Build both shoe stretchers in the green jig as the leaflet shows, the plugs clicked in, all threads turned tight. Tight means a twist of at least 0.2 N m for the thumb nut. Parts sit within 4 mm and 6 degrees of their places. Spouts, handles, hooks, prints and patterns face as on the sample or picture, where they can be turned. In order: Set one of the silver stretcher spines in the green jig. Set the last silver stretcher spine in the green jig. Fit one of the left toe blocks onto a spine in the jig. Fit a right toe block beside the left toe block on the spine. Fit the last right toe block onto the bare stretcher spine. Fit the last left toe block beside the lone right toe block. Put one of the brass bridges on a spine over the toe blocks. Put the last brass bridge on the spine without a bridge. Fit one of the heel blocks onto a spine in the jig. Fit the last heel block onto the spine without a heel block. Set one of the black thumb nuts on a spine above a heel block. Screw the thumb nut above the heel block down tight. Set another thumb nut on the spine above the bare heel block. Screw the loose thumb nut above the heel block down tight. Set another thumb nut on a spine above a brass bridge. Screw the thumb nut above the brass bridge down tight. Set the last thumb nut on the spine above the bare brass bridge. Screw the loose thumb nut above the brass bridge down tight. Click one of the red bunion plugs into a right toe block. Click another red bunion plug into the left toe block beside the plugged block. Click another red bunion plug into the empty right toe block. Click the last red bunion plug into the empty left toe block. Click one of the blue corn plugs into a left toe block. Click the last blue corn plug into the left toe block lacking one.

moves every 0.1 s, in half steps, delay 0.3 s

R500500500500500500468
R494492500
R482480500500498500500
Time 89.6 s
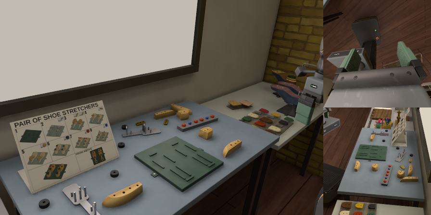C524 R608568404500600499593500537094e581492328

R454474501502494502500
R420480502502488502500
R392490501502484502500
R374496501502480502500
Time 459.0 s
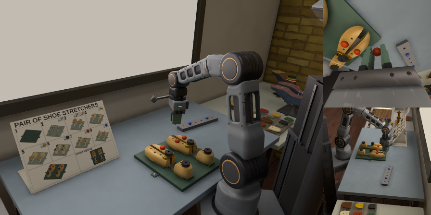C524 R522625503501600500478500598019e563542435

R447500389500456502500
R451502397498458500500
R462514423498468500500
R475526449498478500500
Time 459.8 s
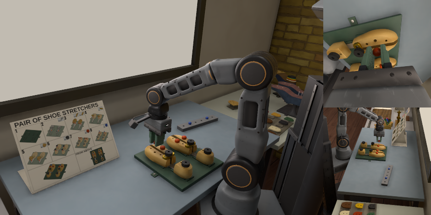C524 R503627461501600501432500573019e568540422

R500502500500498500500
hold
hold
hold
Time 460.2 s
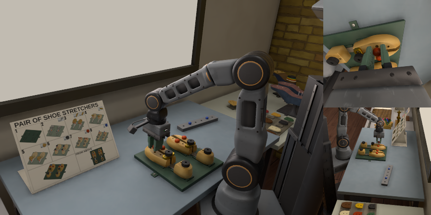C524 R502631460501600500431500572019e566540423

R500504500
R500508500
R500510500
R500508500
R500506500
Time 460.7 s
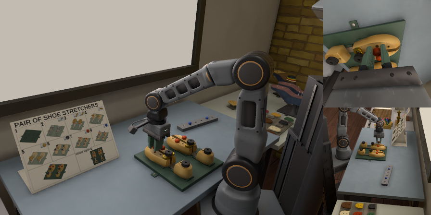C524 R502631460501600500430500572019e566540423

R500506500
R500508500
R500508500
hold
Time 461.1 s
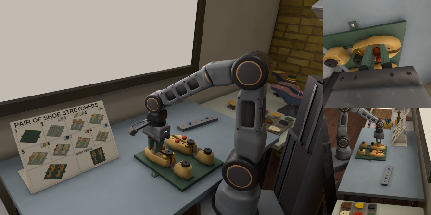C524 R502633460501600500430500572019e566540423

hold
hold
R500508502
R500516500
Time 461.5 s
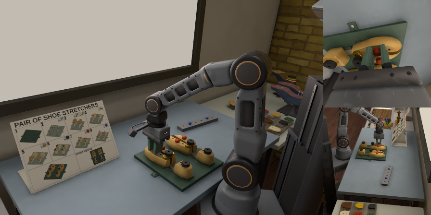C524 R502634460501600500430500572019e565540423

R500522500
R500524500
R500524500
R500528500
R500530500
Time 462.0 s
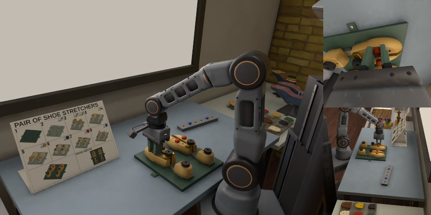C524 R502635460501600500430500572019e564540424

hold
R500522500
R500512500
R500506500
R500500500
hold
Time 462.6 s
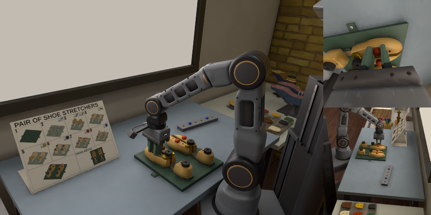C524 R502635460501600500430500572019e564540424

hold
R500500500500498500510
hold
R500500500500500500500
hold
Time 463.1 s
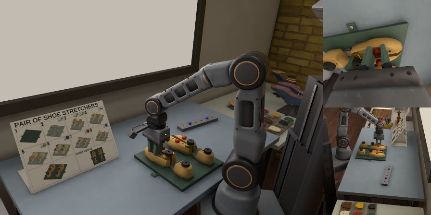C524 R502635460501600500430500572019e564540424

hold
hold
hold
hold
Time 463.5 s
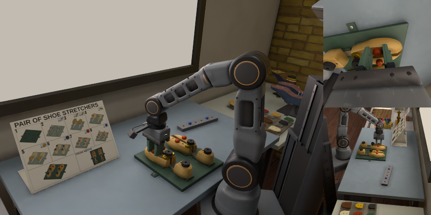C524 R502635460501600500430500571029e564540424

R500486500
R500472502500500500506
R504460506500502500500
R510458514500508500500
R527472537500518500500
R544490563500530500500
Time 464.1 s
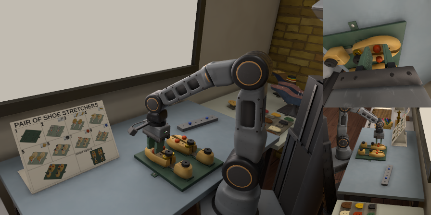C524 R502631460500600500430500572029e566540423

R560500588500540500500
R569500600500546500500
R573500606500548500500
R575502608500548498500
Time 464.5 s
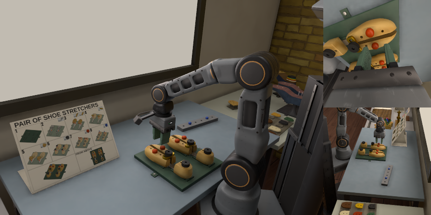C524 R509627470500600500442500582035e569540422

R575502608502546498500
R575502608502544498500
R575500608502542498500
R575500608500540500500
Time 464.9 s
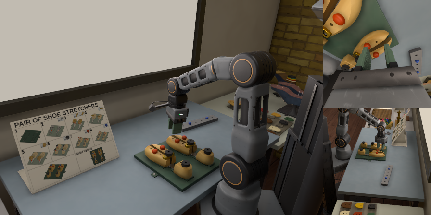C524 R524627491500600499473501596035e567540427

R573500608500536500500
R573502608502534498500
R573502608502532498500
R573502606502530498500
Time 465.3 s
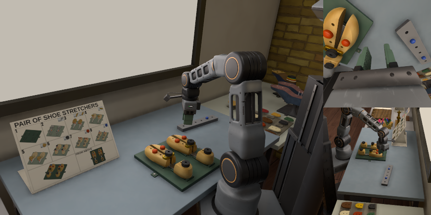C524 R539626513500600499502501600035e565542438

R573502608500528500500
R573502608500526500500
R569506602500522500500
R562512588502518498500
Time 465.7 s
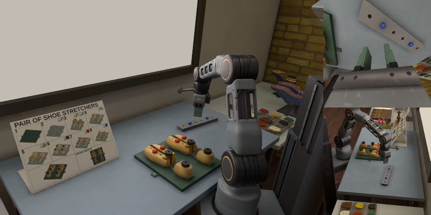C524 R554627535500600499524501597035e566548454

R542530563502514498500
R525544539
R510540516
R502526506
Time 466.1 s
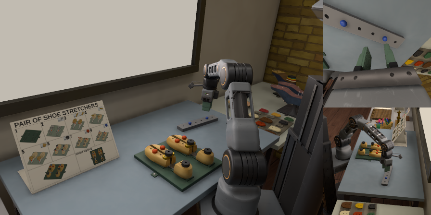C524 R568628554500600499538501592035e570559470

R498514500
R498508500500502500500
R500502500
hold
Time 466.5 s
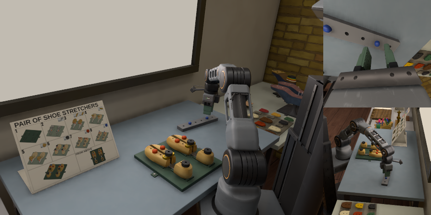C524 R570635558501600500540500592035e571563475

hold
R500506500
R500514500500500500490
R500528500
R500536500
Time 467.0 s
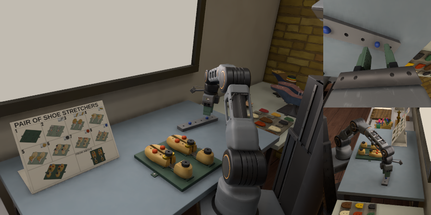C524 R570636558501600499541500591035e571564476

R500532500
R500520500
R500508500
hold
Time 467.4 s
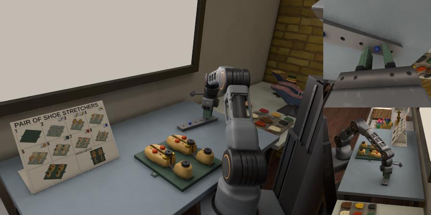C524 R570642558501600499541500591025e571565477

hold
R502500500500500500482
hold
hold
hold
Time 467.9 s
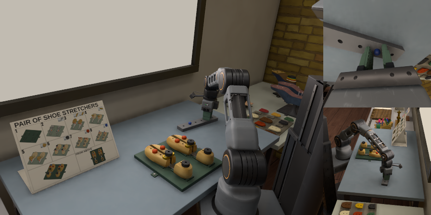C524 R570644558501600499541500591025e571566477

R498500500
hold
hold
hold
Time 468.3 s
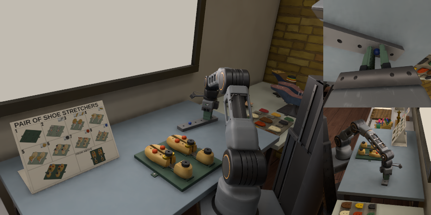C524 R570644558501600499541500591015e571566478

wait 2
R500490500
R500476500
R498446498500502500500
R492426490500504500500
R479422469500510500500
